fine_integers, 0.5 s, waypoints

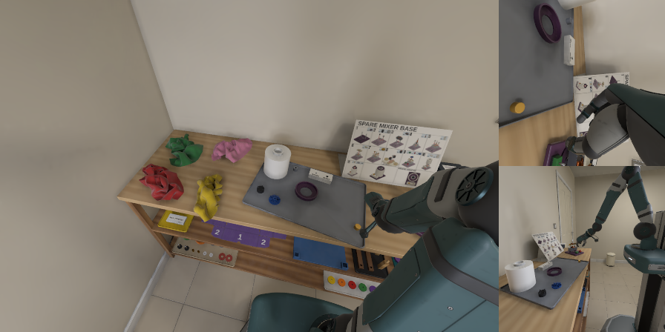R 485 -197 162, 19 -60 -78, 96 29 0, 15, tips 15 25 124, 15 68 126, 6 43 74. Base. Camera 18 190 780, 69 15 -71, 21 -98 0
48509,-19667,16212,15137,20445,-5287,1534,1502,2549,12415,1545,6846,12569,618,4320,7366,0,0,0

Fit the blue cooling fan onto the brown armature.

48997,-17772,15734,15396,20670,-4829,2854,1502,1349,12415,1545,8046,12569,610,4332,7391,0,0,0
